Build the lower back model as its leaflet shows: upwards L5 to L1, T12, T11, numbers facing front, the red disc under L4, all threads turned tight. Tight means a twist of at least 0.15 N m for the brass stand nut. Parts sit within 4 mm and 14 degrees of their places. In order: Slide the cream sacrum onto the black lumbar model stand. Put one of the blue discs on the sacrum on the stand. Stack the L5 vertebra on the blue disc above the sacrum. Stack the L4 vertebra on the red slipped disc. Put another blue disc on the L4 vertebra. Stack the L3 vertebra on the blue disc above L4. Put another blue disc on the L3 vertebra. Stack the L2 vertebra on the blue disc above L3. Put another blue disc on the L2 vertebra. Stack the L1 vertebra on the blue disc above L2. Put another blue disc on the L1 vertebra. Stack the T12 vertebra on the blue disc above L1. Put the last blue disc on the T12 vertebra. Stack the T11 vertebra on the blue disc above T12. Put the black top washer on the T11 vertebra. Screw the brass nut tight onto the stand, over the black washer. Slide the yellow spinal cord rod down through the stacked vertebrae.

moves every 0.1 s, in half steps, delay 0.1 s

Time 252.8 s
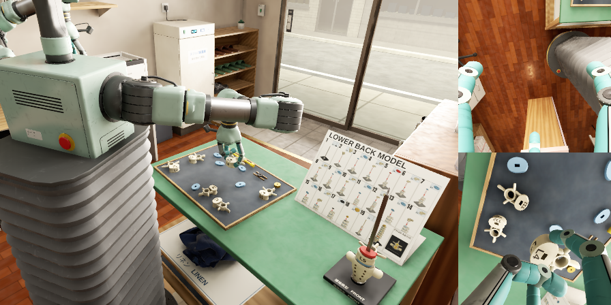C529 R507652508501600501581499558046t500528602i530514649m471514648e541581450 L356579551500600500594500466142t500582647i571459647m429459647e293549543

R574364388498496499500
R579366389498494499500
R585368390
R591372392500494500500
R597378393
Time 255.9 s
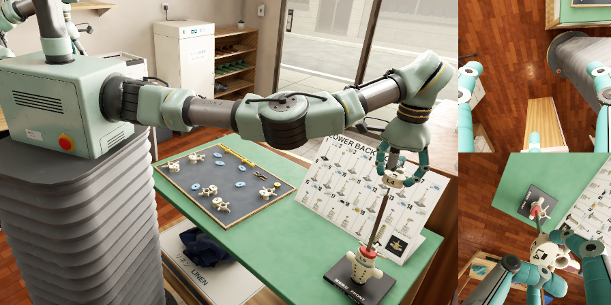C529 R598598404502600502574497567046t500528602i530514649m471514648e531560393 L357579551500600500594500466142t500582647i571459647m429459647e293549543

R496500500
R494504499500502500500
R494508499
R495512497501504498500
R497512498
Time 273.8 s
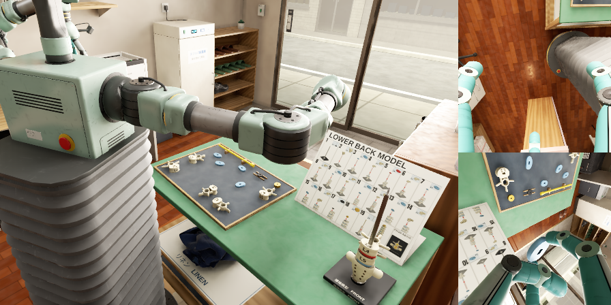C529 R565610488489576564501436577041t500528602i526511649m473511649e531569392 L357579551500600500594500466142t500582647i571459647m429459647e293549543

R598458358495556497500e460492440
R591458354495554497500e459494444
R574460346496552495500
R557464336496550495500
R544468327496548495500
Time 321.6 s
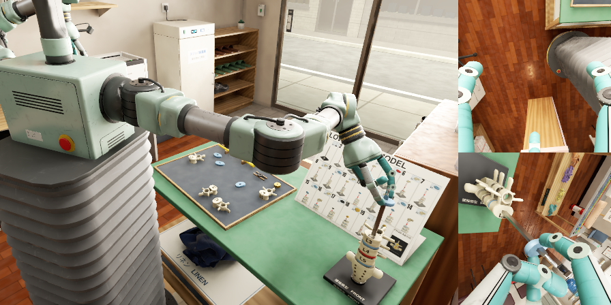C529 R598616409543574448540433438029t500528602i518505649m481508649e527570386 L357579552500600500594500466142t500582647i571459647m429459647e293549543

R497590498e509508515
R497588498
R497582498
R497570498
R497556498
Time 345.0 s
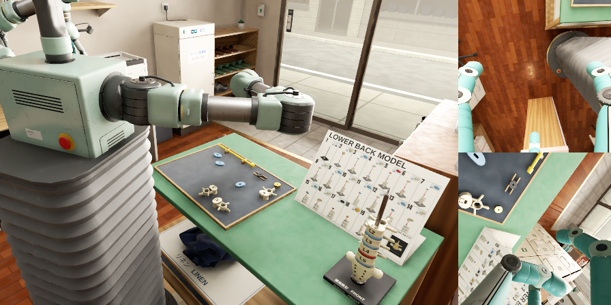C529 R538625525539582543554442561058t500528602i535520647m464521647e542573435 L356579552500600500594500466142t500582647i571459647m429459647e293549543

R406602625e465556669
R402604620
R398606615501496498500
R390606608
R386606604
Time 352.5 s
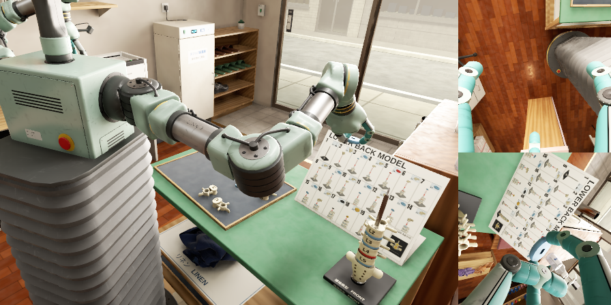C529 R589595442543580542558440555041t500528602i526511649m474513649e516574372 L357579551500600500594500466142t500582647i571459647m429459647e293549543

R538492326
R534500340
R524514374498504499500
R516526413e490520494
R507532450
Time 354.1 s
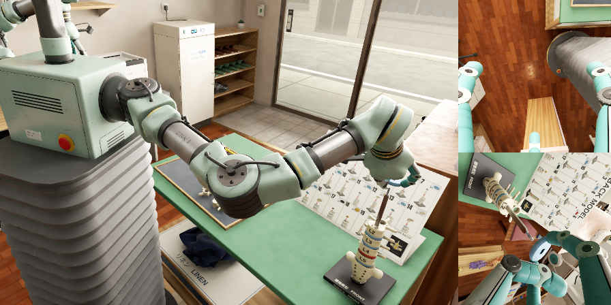C529 R598601404544580541559440554041t500528602i526511649m474513649e508581366 L357579551500600500594500466142t500582647i571459647m429459647e293549543

R495512497
R497512498502502501500
R497514498
R497512498
R497512498502500501500
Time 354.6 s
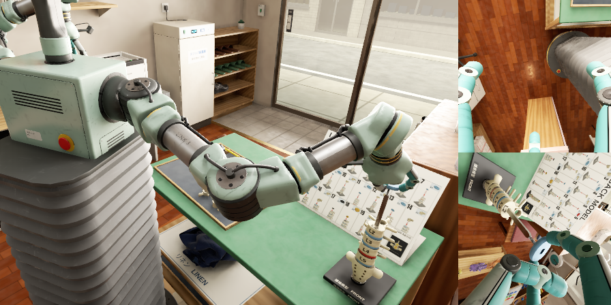C529 R598604404544580541560440552041t500528602i526511649m474513649e508582366 L357579551500600500594500466142t500582647i571459647m429459647e293549543

R497508498
R497506498
hold
hold
hold
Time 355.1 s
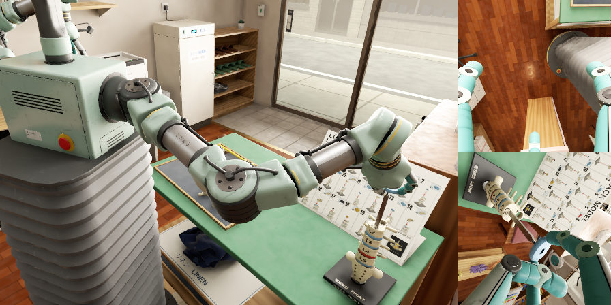C529 R598606404543580542561440552041t500528602i526511649m474513649e507583366 L357579551500600500594500466142t500582647i571459647m429459647e293549543

R497502498
R497510498
R497522498
R498536499e498526503
R498550499e497536505
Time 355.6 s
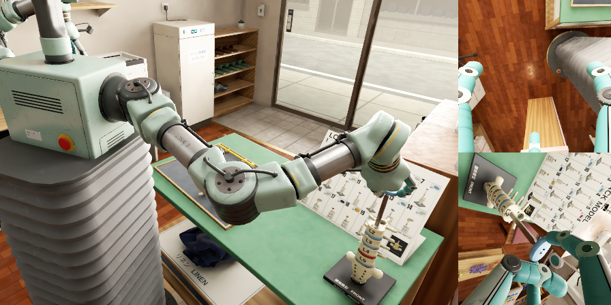C529 R598608404543580542561440552041t500528602i526511649m474513649e507584366 L357579551500600500594500466142t500582647i571459647m429459647e293549543

R498562499
R497572498
R496580500
R496582500
R497580501e488554511
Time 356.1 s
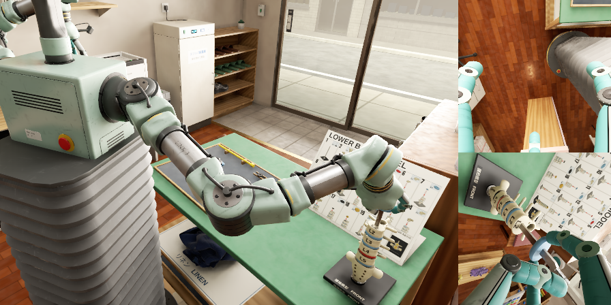C529 R598622404543580542561440552041t500528602i526511649m474512649e506591367 L357579551500600500594500466142t500582647i571459647m429459647e293549543

R498568499e491546511
R497554498
R497536498
R497522498
R498510499
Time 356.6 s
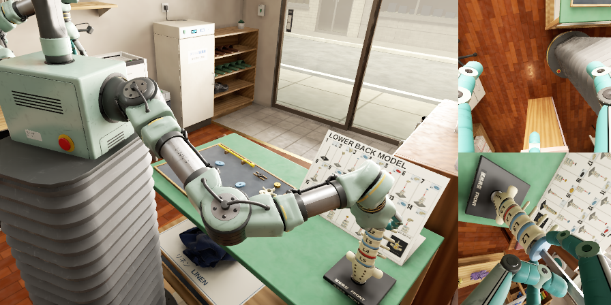C529 R598634404543580542561440552041t500528602i526511649m474512649e504599368 L357579551500600500594500466142t500582647i571459647m429459647e293549543

hold
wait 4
R498500499
hold
hold
Ri509505500m493504500
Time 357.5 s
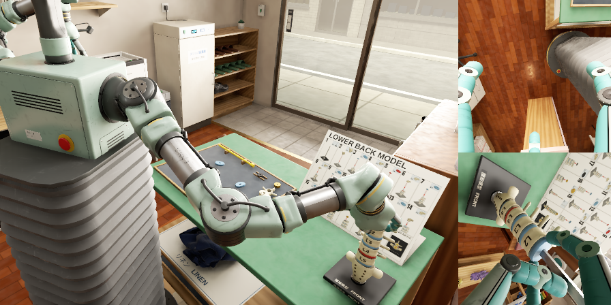C529 R598635404543580542560440552041t500528602i526511649m474512649e504600368 L356579551500600500594500466142t500582647i571459647m429459647e293549543

Ri510506500m489506500
Ri510506500
Ri507505499m493505499
Ri501503498m499502498
Ri499502498m502501498
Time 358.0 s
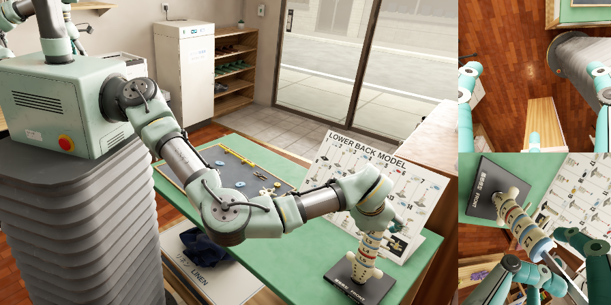C529 R598635404543580542561440552057t500528602i536517649m464518649e504600369 L357579551500600500594500466142t500582647i571459647m429459647e293549543

Ri498501499
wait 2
R491492492
R482486484
R464474471
R449464457
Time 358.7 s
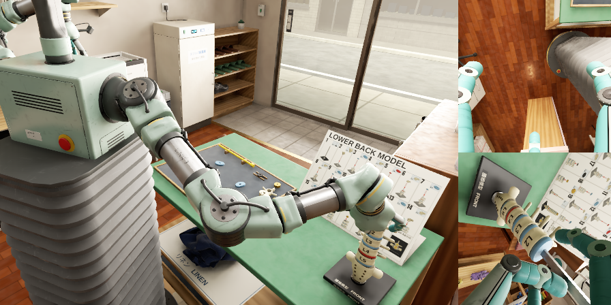C529 R597635403543580542561440552056t500528602i535519647m466519647e503600368 L357579552500600500594500466142t500582647i571459647m429459647e293549543

R432450446m500501500
R423440445e435478453
R426428475498500503500e448464458
R437418518496498507500
R454410570492498509500
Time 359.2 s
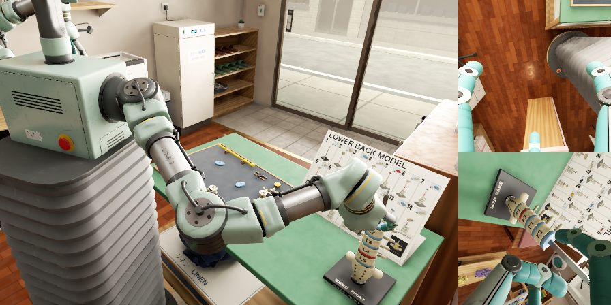C529 R586626395543580542561440552056t500528602i535519647m466520647e493596360 L356579551500600500594500466142t500582647i571459647m429459647e293549543

R466408608488498511500
R469410636487498513500e555390510
R465418650486498515500e569388526
R456430658485498517500e579398540
R446444662484498518500e583402556
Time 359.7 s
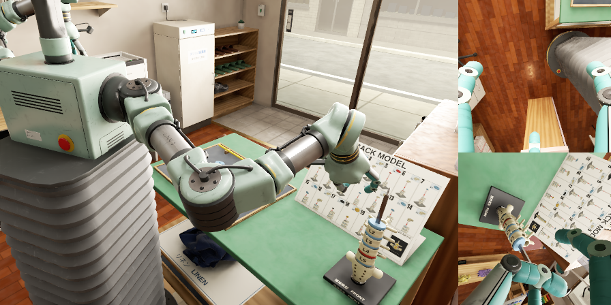C529 R578609414537586536564448557056t500528602i535519647m466520647e498578359 L357579552500600500594500466142t500582647i571459647m429459647e293549543

R439466662483498520500e585410567
R433492661483498520500e590424582
R432522655481498519500e593450593
R431548648481498519500
R433576638481498519500
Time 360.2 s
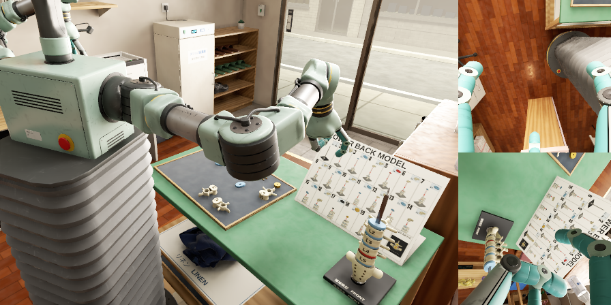C529 R567604444526593526569464563056t500528602i535519647m466520647e514562371 L356579552500600500594500466142t500582647i571459647m429459647e293549543

R436596630484498518500
R440614618485498517500
R443624611486498515500
R446632603486498515500
R446636598487498513500
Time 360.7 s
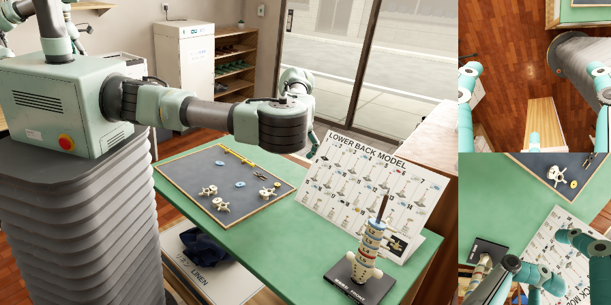C529 R556622469514598515572480567056t500528602i535519647m466520647e530562392 L357579552500600500594500466142t500582647i571459647m429459647e293549543

R448640595487498513500
R447642592488498511500
R447644589488498511500
R444642586489498510500e521576629
R449638574490498508500
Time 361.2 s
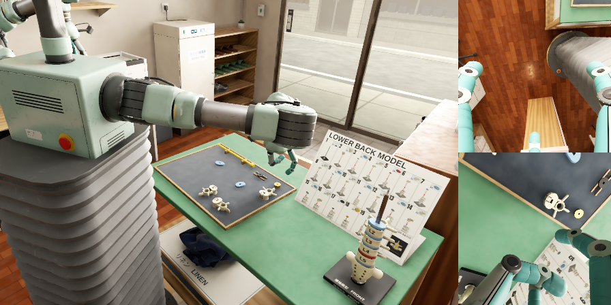C529 R546649488505600506572492569056t500528602i535519647m466520647e540573416 L357579552500600500594500466142t500582647i571459647m429459647e293549543

R456626562493498507500
R471600543
R482572524498500503500
R491540511
R496518502500500500500
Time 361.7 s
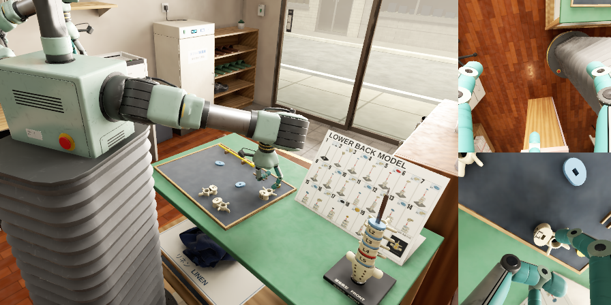C529 R539673499500600500572500570056t500528602i535519647m466520647e541586434 L356579552500600500594500466142t500582647i571459647m429459647e293549543

hold
hold
hold
R498496499
hold
hold
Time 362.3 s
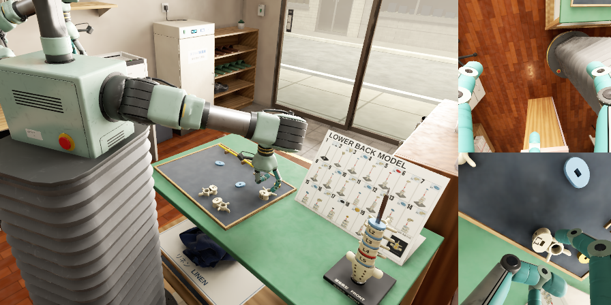C529 R538675500500600500572500570056t500528602i535519647m466520647e541587435 L356579552500600500594500466142t500582647i571459647m429459647e293549543

hold
R499494497
hold
hold
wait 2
R498508499
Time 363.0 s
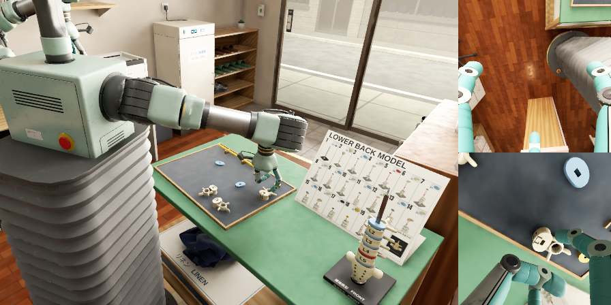C529 R538675500500600500572500570056t500528602i535519647m466520647e541587435 L356579552500600500594500466142t500582647i571459647m429459647e293549543

R498520499
R498538499
R499548497
R498546499
R498538496
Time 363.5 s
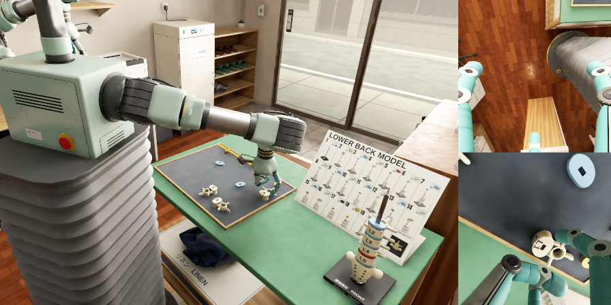C529 R538679500500600500572500570056t500528602i535519647m466520647e540589436 L356579552500600500594500466142t500582647i571459647m429459647e293549543

R498522499
hold
hold
hold
hold
